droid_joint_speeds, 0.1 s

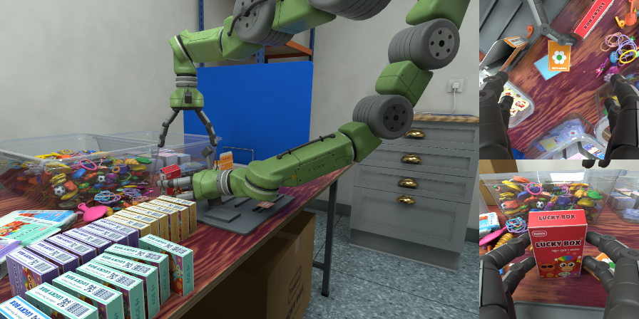R joints -43 16 0 54 71 43 8, 622 103 49, 98 10 -19, 10 -100 0, 66, tips 18 -41 146, 18 41 147, -18 41 147, -18 -41 147. L joints -19 51 21 22 37 -114 -80, 658 3 151, 0 0 -100, 73 68 0, 126, tips 19 74 147, 18 -74 147, -18 -73 147, -18 73 147. Torso joints 663. Base. Camera 98 622 269, 52 -83 -20, -85 -53 1

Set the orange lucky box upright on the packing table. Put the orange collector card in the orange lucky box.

[0.00, 0.00, 0.00, 0.00, 0.00, 0.00, 0.00, 0.48, 0.000, 0.000, 0.000, 0.000, 0.000, 0.000, 0.000, 0.000, 0.000, 0.000, 0.000, 0.000, 0.00, 0.02, -0.04, 0.00, -0.02, 0.04, -0.02, 0.00, 0.000, 0.000, 0.000, 0.000, 0.000, 0.000, 0.000, 0.000, 0.000, 0.000, 0.000, 0.000, 0.000, 0.000, 0.000, 0.00]
